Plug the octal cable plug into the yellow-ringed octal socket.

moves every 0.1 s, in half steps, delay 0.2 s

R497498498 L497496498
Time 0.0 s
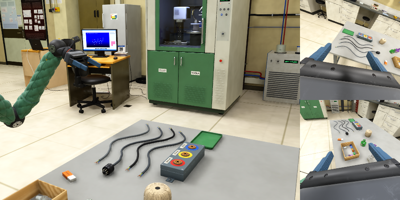C515 R381564381569535564572476435110e253617298 L429551583586539466464497407110e304626622

hold
L500498496500502500500
L505502489500504500500
L510506480500508500500e515502498
L514510473501510503500e524504496
L520512468501514503500e529502494
L524514461501516503500e532500494
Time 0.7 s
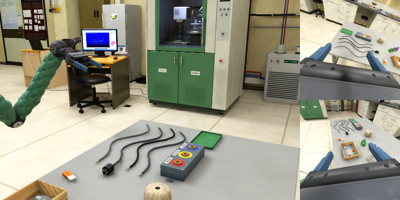C515 R381564381569535564572476435110e253617298 L431552579584539462460497409110e307626621

L528518451501518503500e536502491
L528520442499522502500e541502490
L532520437502524501500e546502491
L534522429502526501500e552502487
L535524423501528503500e555498487
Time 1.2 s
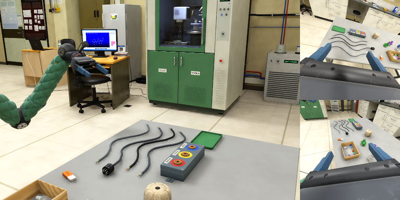C515 R381564381569535564572476435110e252617298 L439558566575541448444496417110e316627618

L533528415499532502500e556498485
L533526408502534501500e562496484
L533526405502534501500e564494483
L531526399502536501500e567492482
L525528398500536500500
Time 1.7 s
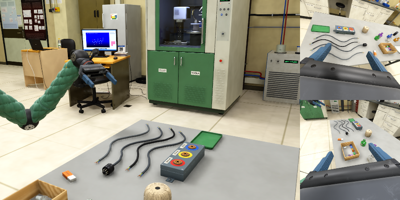C515 R381564381569535564572476435110e252617298 L449566544557543430424496436110e330626614

L523528397501538498500
L521528393501538498500
L517528393501538498500e570482477
L513528395501538498500e569478479
L511530399501538498500e568474481
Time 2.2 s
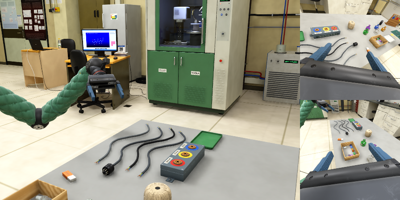C515 R381564381569535564572476435110e252617298 L455574517531544416407497464110e347623609

L507530404501536498500e566474480
L503532408501534498500e566472480
L501532414501532498500e562472479
L500532420501532498500e562470479
L500532427501530498500e559466480
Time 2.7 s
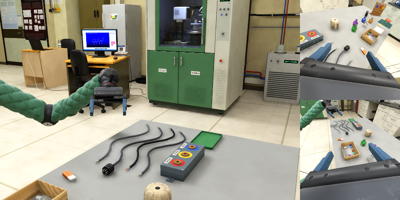C515 R381564381569535564572476435110e252617298 L457583493504545411400498495110e363616605

L499534433501528498500e556466481
L499532441499526497500e552466480
L498532450501524498500e548466483
L500532458501522498500e545466483
L500532465501518498500e543468484
